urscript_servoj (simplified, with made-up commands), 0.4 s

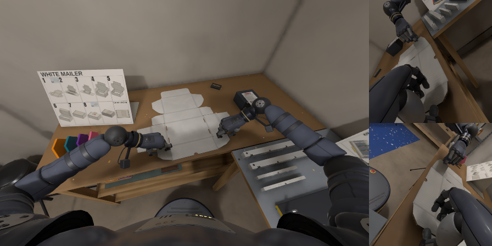R joints 43 49 -51 90 106 -80 -79, 463 -201 40, -3 14 -99, -26 95 14, 22, tips 17 20 108, 17 70 107, 6 44 74, -10 40 66, -22 39 60. L joints 19 52 -41 125 71 -55 -27, 376 111 40, 5 -15 -99, -27 95 -15, 22, tips 17 -20 107, 17 -71 107, 6 -43 74, -10 -40 66, -21 -39 60. Torso joints 702. Base. Head 1 52. Camera 124 0 587, 62 1 -79, 1 -100 0
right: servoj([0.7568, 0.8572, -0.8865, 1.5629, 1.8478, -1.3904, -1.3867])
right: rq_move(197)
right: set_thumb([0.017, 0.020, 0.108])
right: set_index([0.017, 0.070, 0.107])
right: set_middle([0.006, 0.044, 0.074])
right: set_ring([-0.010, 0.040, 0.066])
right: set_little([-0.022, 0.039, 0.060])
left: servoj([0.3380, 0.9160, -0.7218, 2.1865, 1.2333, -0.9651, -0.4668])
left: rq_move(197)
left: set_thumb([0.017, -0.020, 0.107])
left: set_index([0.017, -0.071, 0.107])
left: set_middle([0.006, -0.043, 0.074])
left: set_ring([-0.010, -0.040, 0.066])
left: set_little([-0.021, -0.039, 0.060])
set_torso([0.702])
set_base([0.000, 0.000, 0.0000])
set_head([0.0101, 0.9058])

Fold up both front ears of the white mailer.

right: servoj([0.7127, 0.8142, -0.8204, 1.5982, 1.9922, -1.3674, -1.3649])
right: rq_move(214)
right: set_thumb([0.017, 0.027, 0.105])
right: set_ring([-0.010, 0.040, 0.067])
right: set_little([-0.021, 0.039, 0.060])
left: servoj([0.3396, 0.8296, -0.6946, 2.1743, 1.3075, -0.8625, -0.5114])
left: rq_move(212)
left: set_thumb([0.017, -0.026, 0.104])
left: set_middle([0.006, -0.044, 0.074])
left: set_little([-0.022, -0.039, 0.060])
set_base([0.000, 0.000, 0.0006])
